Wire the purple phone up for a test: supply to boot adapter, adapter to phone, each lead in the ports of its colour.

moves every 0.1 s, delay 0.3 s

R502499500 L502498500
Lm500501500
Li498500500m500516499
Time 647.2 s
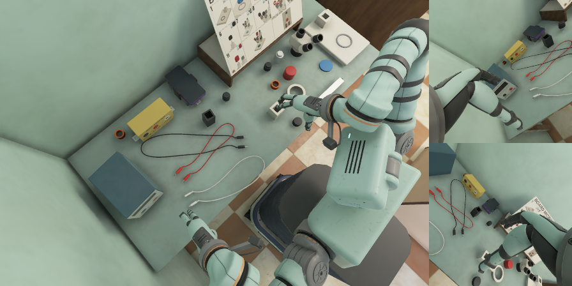C574 R558657312500600500426500567081t513490603i518589604m503590605e625626351 L496662239500600500574500432080t513510603i518411604m503410605e515664165

Li497500500m500537488
Li496500500m501547468
Li497500500m502535463
Lm501515474
hold
Lm500501495
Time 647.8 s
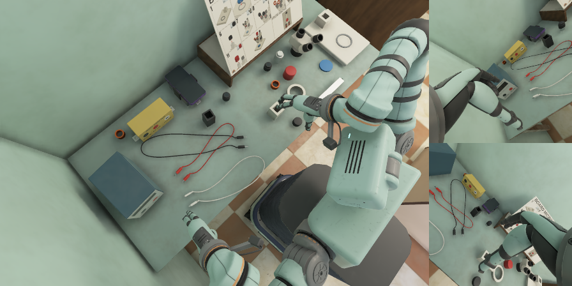C574 R558657312500600500426500567081t513490603i518589604m503590605e625626351 L496662239500600500574500432064t513510603i514411604m504456584e515664165

Lm500500496
B504497497
B515490491
B528482484
B535477479
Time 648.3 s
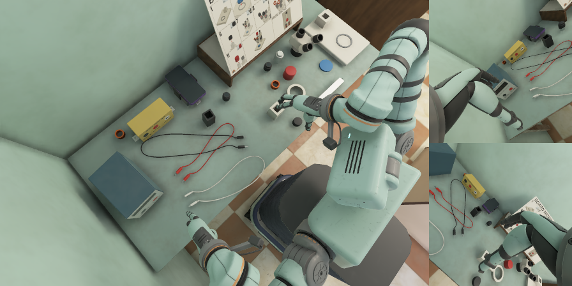C574 R558657312500600500426500567081t513490603i518589604m503590605e625626351 L496662239500600500574500432060t513511603i513412604m505463564e515664165

B534477479
B526482484
B513491492
hold
hold
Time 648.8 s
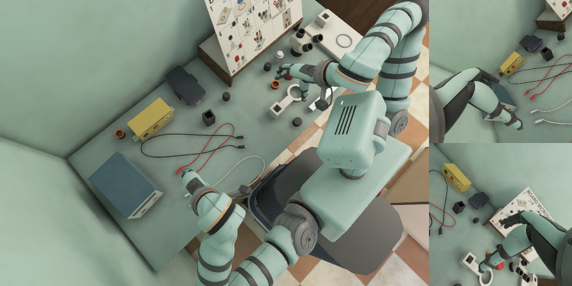C574 R558658337501600499431501572081t513490603i518589604m503590605e628627368 L492663268500600499569499428061t513511603i513412604m505463563e506664189

hold
hold
hold
hold
hold
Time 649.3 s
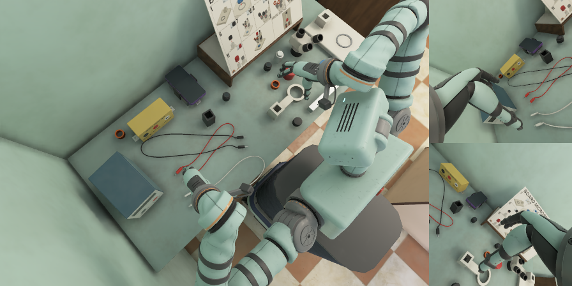C574 R559657336500600500431500573081t513490603i518589604m503590605e629626371 L492662267500600501569500427060t513511603i513412604m505463563e505664193

hold
R501498499
R501499501
hold
L499499502502498500500
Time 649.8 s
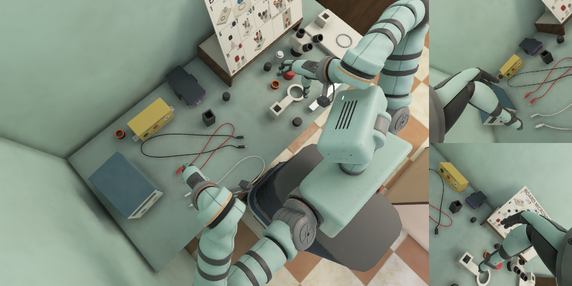C574 R559657337500600500431500573081t513490603i518589604m503590605e629626371 L492662268500600500569500427060t513511603i513412604m505463563e505664194

L496500503505496500500
L493501505508494500500
L489502509511493501500e500508496
L485503512514492501500e499512495
L481502514517492502500e499515494
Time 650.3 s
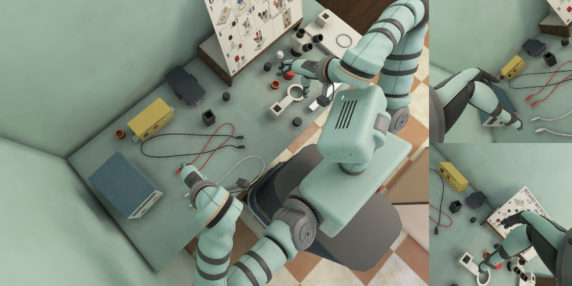C574 R559657337500600500431500573081t513490603i518589604m503590605e629626371 L490663270500600505572504430060t513511603i513412604m505463563e505665193

L479502516520492503500e500515494
L478501519522494504500e499520493
L477500521524497506500e497523496
L479499525526500508500e495528498
L486498529528504510500e494530501
